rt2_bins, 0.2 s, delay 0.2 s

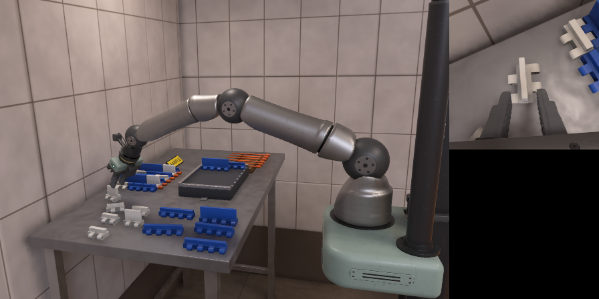R 854 -138 69, 52 -22 -82, -38 -92 0, 28. Base. Camera 149 1017 507, 25 -94 -24, -97 -25 -2

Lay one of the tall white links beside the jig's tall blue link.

0 134 126 118 128 126 128 189 128 128 128
